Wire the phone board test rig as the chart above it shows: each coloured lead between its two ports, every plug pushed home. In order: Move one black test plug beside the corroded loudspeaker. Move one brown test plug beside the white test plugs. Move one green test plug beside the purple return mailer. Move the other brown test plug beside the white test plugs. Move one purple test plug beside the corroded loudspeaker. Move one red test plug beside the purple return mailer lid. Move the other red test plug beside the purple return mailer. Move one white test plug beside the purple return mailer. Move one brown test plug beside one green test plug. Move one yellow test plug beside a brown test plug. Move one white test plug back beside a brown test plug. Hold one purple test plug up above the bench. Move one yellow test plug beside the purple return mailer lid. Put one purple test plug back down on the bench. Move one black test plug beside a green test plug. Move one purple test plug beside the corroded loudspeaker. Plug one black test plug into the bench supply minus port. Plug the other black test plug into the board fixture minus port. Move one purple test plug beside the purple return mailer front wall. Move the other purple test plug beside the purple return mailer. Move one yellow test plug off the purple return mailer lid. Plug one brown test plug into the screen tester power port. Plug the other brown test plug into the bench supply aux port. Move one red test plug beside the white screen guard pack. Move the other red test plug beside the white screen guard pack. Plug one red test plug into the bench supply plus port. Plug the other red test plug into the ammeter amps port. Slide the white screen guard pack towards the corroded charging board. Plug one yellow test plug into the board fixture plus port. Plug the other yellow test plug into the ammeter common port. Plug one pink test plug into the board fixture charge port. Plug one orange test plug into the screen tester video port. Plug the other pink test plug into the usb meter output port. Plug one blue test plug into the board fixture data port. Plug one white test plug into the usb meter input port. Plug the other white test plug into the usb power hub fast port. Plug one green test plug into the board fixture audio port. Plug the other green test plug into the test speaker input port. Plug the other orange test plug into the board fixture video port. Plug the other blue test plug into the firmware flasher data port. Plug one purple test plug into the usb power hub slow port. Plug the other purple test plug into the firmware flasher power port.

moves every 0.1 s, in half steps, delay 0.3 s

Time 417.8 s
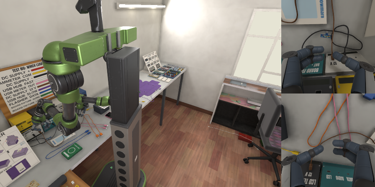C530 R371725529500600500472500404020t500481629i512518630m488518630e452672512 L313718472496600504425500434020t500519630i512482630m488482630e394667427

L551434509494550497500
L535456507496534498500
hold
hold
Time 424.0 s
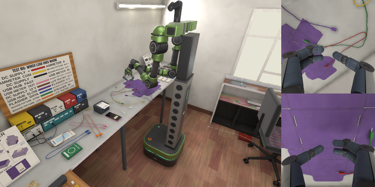C530 R523725702500600500451500413020t500481629i512518630m488518630e599672668 L470698658500600500400500499020t500519630i512482630m488482630e532671590

B505475496
B504480497
B503485498
B502491499
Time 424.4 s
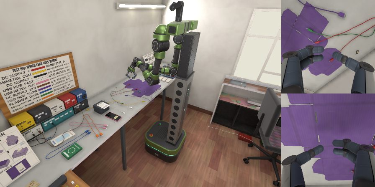C530 R530725718500600500450500413020t500481629i512518630m488518630e605672683 L477698675500600500400500501020t500519630i512482630m488482630e537671605

hold
hold
L498500498i500499500
L497510510500506500500
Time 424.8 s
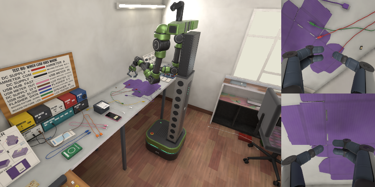C530 R533725725500600500449500414020t500481629i512518630m488518630e608672689 L480698682500600500400500502020t500519630i512482630m488482630e539671612

L492520527502514500500
L487540551502524498500
L479556570504534497500
L473570587504544497500
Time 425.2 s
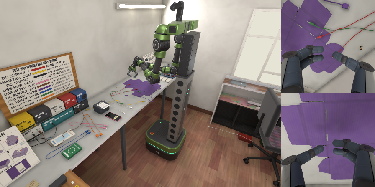C530 R533725724500600500449500414020t500481629i512518630m488518630e608672689 L479698682500600500400500502020t500519630i512482630m488482630e539671612

L467580597506550497500
L464586604506552497500
L464588606507552495500
L469584601507550495500
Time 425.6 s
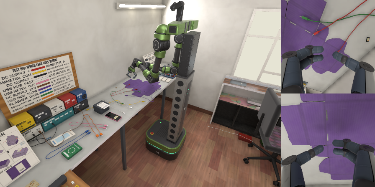C530 R533725724500600500449500414020t500481629i512518630m488518630e608672689 L476706692502600501402502519021t500519630i512481631m488482630e537669617

L472576589507544495500
L480564564506534497500
L487550541506522499500
L493530519
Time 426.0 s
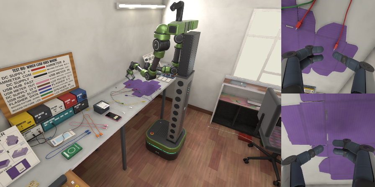C530 R533725724500600500449500414020t500481629i512518630m488518630e608672689 L470721709506600501411504546021t500519630i512481631m488482630e529665627

L497514508
hold
hold
hold
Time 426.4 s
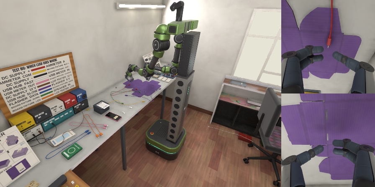C530 R533725724500600500449500414020t500481629i512518630m488518630e608672689 L468729718508600502419505559021t500519630i512481631m488482630e524661634

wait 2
L497512490500504500500
L492528481500508500500
L489544474500510500500
L491552477500510500500
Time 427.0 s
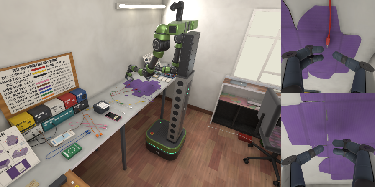C530 R533725724500600500449500414020t500481629i512518630m488518630e608672689 L467731718507600504420504560021t500519630i512481631m488482630e524661634

L492550483
L497542492
L501534496
L502528498
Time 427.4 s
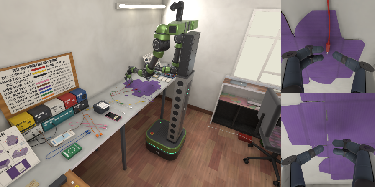C530 R533725724500600500449500414020t500481629i512518630m488518630e608672689 L466736715508600503423504564021t500519630i512481631m488482630e523661633

hold
Lt500502501
Lt500503502
Lt500504502
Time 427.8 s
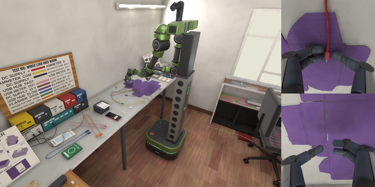C530 R533725724500600500449500414020t500481629i512518630m488518630e608672689 L465742715508600503424504565020t500518629i512481631m488482630e522660634

L505512495t500504503
Lt500505504i500500501
Lt500499503i500504501m500505500
Lt500498503
Lt500498502i500504500
Lt500497501i500505500m500505500
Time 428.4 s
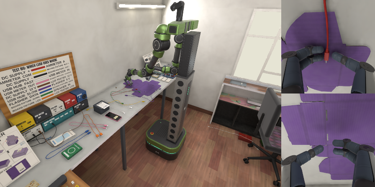C530 R533725724500600500449500414020t500481629i512518630m488518630e608672689 L465743715507600503424503565019t500517627i512481630m488482630e522660634

Lt500497501i500505500m500505500
hold
Lt500502502i500504501m500500501
Lt500501501i500501500m500501499
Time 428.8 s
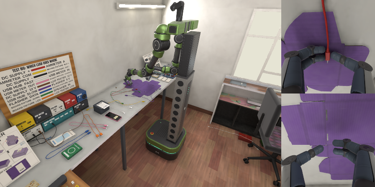C530 R533725724500600500449500414020t500481629i512518630m488518630e608672689 L464742715507600504424503565011t500515628i512486630m488487630e522660635

Lt500497499i500502499m500503498
Lt500494497i500503497m500506496
L507512493t500493497i500504498
Lt500495498
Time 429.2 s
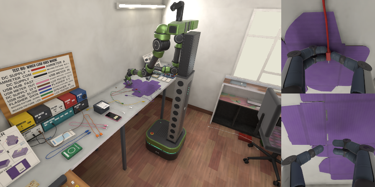C530 R533725724500600500449500414020t500481629i512518630m488518630e608672689 L464742715507600504424503565008t500514628i512489630m488489631e522660635

hold
hold
R495500493499512504500 L505500493
R490500487499524508500 L505492493
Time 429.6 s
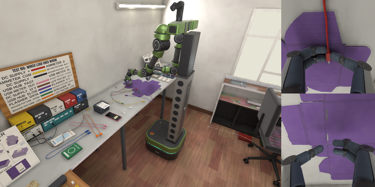C530 R533725724500600500449500414020t500481629i512518630m488518630e608672689 L465743715507600503424503565005t500512626i512489629m488490629e522660635

R481500477498534514500 L505484495
R474500470498538518500 L502474496
R470502468497540524500 L503464494
R468506470494544529500 L502454488500498500500
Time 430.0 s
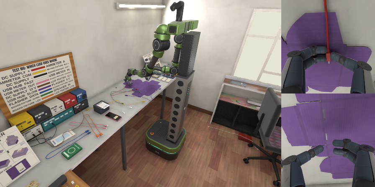C530 R532725723498600500443498418020t500481629i512518630m488518630e608672689 L465743714508600503424504565006t500512627i512489630m488490630e522660634

R468506468492548533500 L498438471500496502500
R466506467489554535500 L494426451500490502500
R465504461487560535500 L491428414498484504500
R463504457486566532500 L487438381498478504500
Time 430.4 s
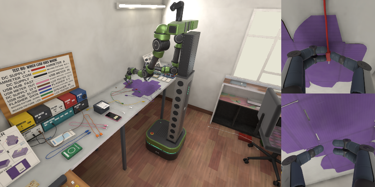C530 R527726719484599500427488433020t500481629i512518630m488518630e607672689 L465737713507600503423504564006t500512627i512489630m488490630e523662632

R464504451482570530500 L484454359498476504500
R462504449479574525500 L481464348498474504500
R461504447475578519500 L481470346495472505500
R456504448474582515500 L481472346495472505500
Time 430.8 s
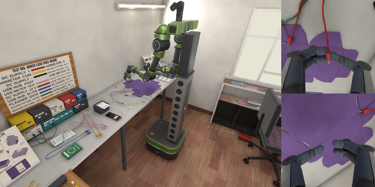C530 R520727713466594502413469462020t500481629i512518630m488518630e609672689 L463726700505600503418502557006t500512627i512489630m488490630e528666623

R452502447473582507500 L482474355495472505500
R450502447472582500500 L485476369496476503500
R446502449471580492500 L489482396496480503500
R442502450472578484500 L492486422496486501500
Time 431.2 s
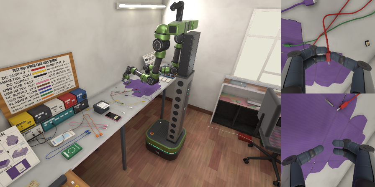C530 R513728704457590508410457507020t500481629i512518630m488518630e607672689 L460721675502600502410501544005t500512627i512490630m488490630e536671609

R438502452473572476500 L496492453
R441502454476568471500
R459510456479560463500
R477516459481554457500
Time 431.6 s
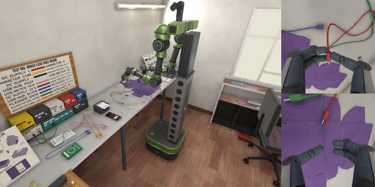C530 R504728696466593511422465552020t500481629i512518630m488518630e597671690 L458718659500600501406500534005t500512627i512490630m488490630e543672601

R486506466485548462500
R485492474489544472500
R484490482494538485500
R488500484497532494500
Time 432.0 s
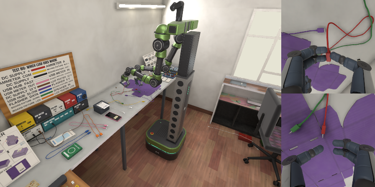C530 R497730689490599508439488579020t500481629i512518630m488518630e580668691 L457718657500600500406500533005t500512627i512490630m488490630e543672600

R493506489498520498500
hold
R500502498
hold
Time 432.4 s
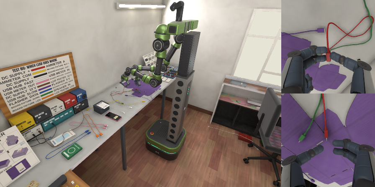C530 R495730685501600505457496590020t500481629i512518630m488518630e573665691 L457718657500600500406500533005t500512627i512490630m488490630e543672600

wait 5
R502498502 L504498501
hold
hold
hold
R495514495
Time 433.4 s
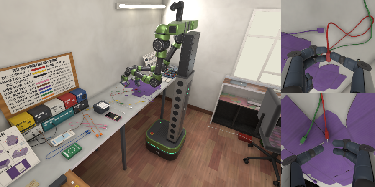C530 R495730685501600505459496591020t500481629i512518630m488518630e573665691 L457718657500600500406500533005t500512627i512490630m488490630e543672600

R485528492
R479544487
R479550489
R485548492
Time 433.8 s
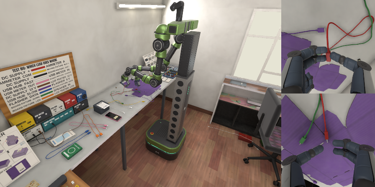C530 R494731685501600505459496591020t500481629i512518630m488518630e573665692 L458718657500600500406500533005t500512627i512490630m488490630e544672600

R493544495
R498534498
R502528498
R502518500
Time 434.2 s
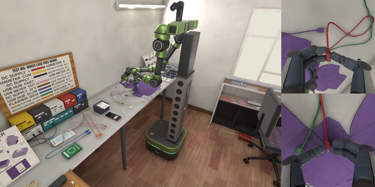C530 R491739683501600505459496591020t500481629i512518630m488518630e567662691 L457718657500600500406500533005t500512627i512490630m488490630e544672600

Rt500498501
Rt500497503
hold
Rt500496504i500501501
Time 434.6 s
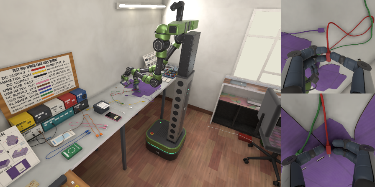C530 R491743683501600504459496591018t500483627i512518630m488518630e565661691 L458717657500600500406500533005t500512627i512490630m488490630e544672600

Rt500496505
Rt500501504i500496501m500495501
Rt500501503m500495500
R502512502t500502502i500495500m500495500
Rt500502502i500495500m500495500
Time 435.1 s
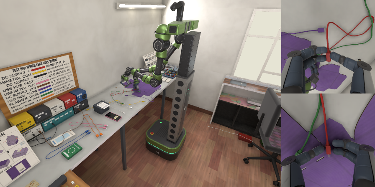C530 R491743683501600504458497591019t500482627i512518630m488518630e565661691 L458718657500600500406500533005t500512627i512490630m488490630e543672601

Rt500502502i500495500m500495500
Ri500496500m500495500
Rt500497502i500496500m500495500
Ri500496500m500501500
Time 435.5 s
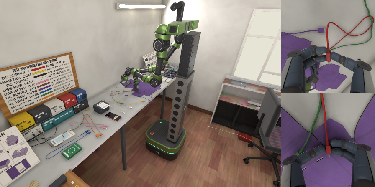C530 R491743682501600504458497591012t500484627i512513630m488513631e565661691 L458717657500600500406500533005t500512627i512490630m488490630e543672601

Ri500496500
Ri500501500m500499500
Rt500502501i500499500m500496499
Rt500505499i500497498m500493497
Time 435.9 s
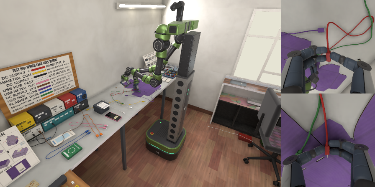C530 R490743683501600504459496591007t500484627i512509630m488509630e565661691 L458717657500600500406500533005t500512627i512490630m488490630e543672601

Ri500496498
Rt500505499
Rm500496498
hold
